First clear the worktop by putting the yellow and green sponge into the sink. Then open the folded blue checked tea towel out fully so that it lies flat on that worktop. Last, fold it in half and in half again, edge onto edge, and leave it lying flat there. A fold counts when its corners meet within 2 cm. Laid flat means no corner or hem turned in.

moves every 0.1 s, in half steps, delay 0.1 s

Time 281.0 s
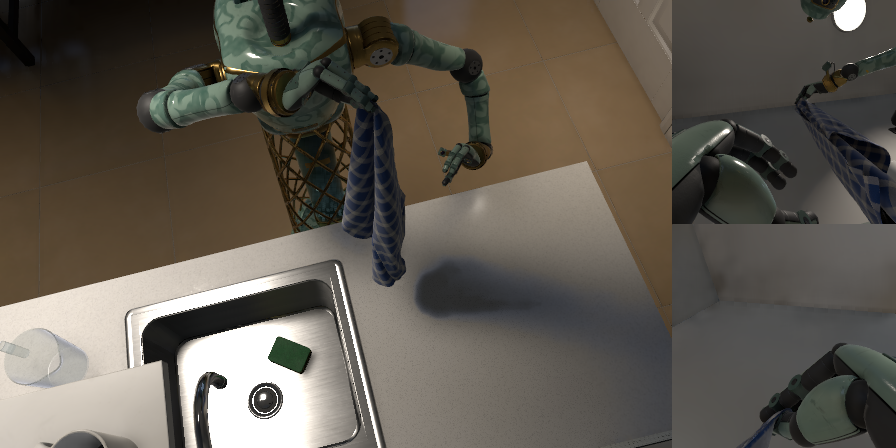C564 R493646362587517454515402492000t509538604i518539604m502543608e403687396 L529770401446486417492599488030t513482604i518439605m503439605e543757463

hold
hold
hold
hold
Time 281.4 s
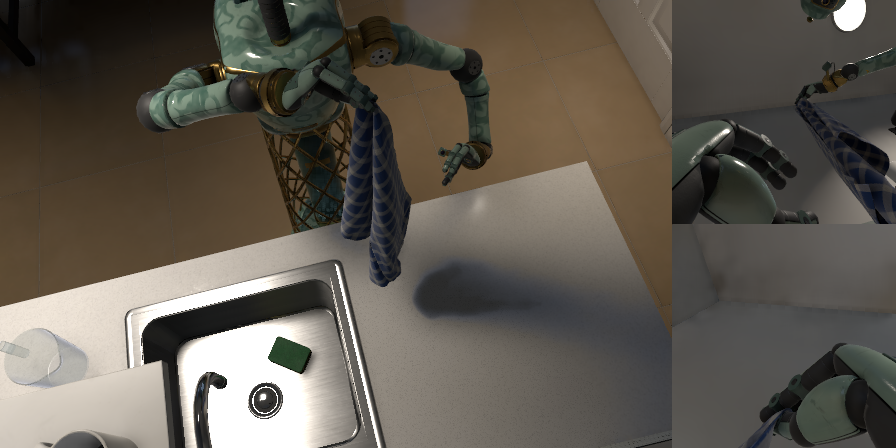C564 R493646362587517454515401492000t509538604i518539604m502543608e403687396 L529770401446486417492599488030t513482604i518439605m503439605e543757463

hold
hold
hold
hold
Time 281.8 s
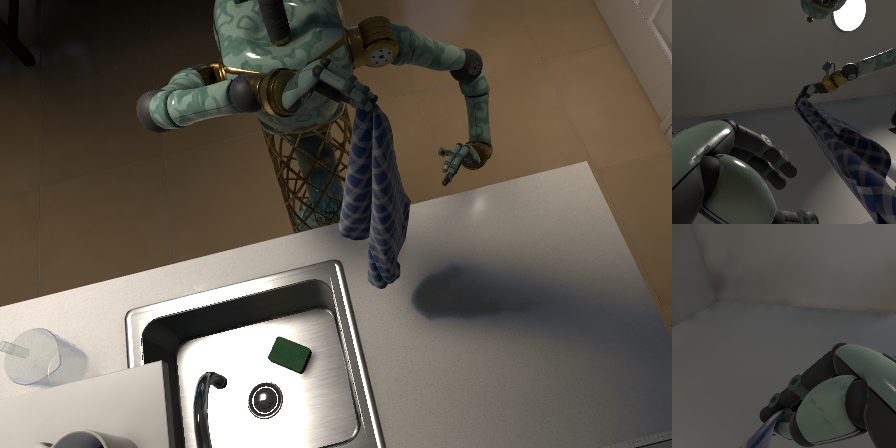C564 R493646362587517454515402492000t509538604i518539604m502543608e403687396 L529770401446486417492599488030t513482604i518439605m503439605e543757463

hold
hold
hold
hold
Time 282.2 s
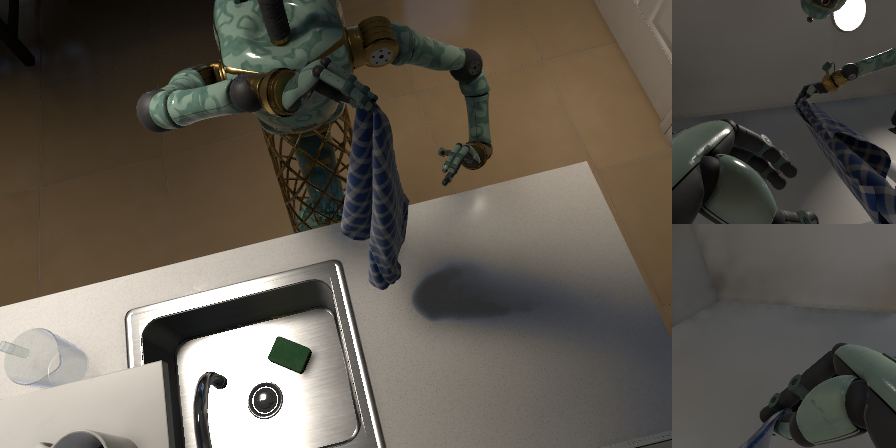C564 R493646362587517454515401492000t509538604i518539604m502543608e403687396 L529770401446486417492599488030t513482604i518439605m503439605e543757463

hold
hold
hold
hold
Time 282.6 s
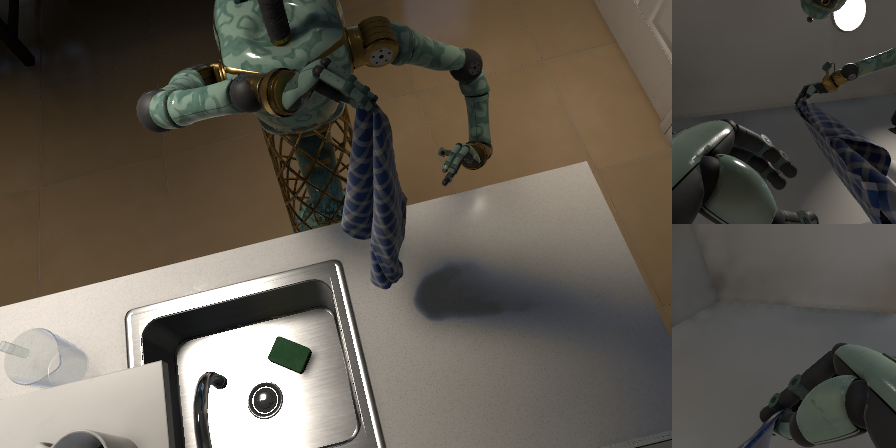C564 R493646362587517454515401492000t509538604i518539604m502543608e403687396 L529770401446486417492599488030t513482604i518439605m503439605e543757463

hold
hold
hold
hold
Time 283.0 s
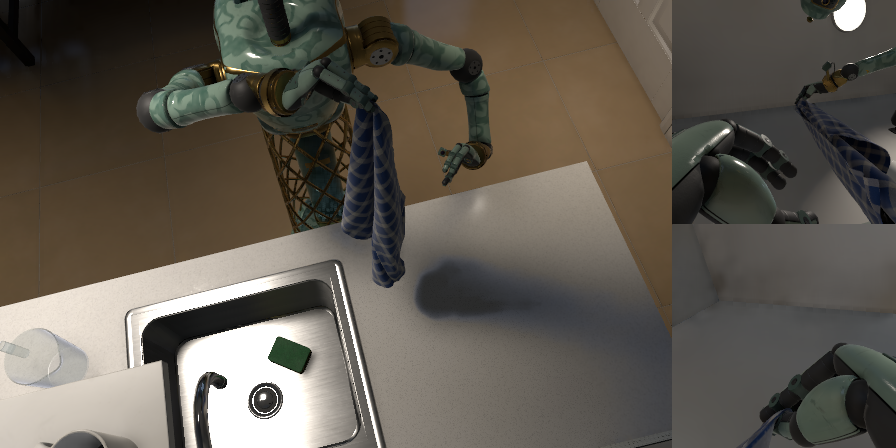C564 R493646362587517454515401492000t509538604i518539604m502543608e403687396 L529770401446486417492599488030t513482604i518439605m503439605e543757463

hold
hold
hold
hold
